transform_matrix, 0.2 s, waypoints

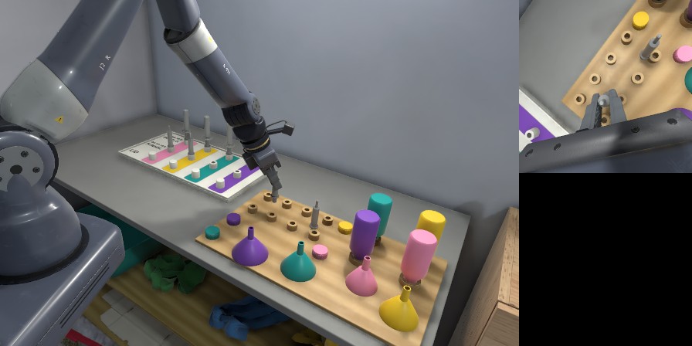R 469 -348 868, 21 -38 -90, -87 -48 0, 15. Base. Camera -334 -432 1326, 87 14 -47, 18 -98 4
matrix: 0.438 -0.875 0.206 0.469 -0.791 -0.484 -0.375 -0.348 0.428 0.001 -0.904 0.868; gripper: 0.015
base: 0.000 0.000 0.000

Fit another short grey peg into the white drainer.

matrix: 0.511 -0.824 0.244 0.507 -0.746 -0.566 -0.352 -0.307 0.428 -0.003 -0.904 0.870; gripper: 0.000
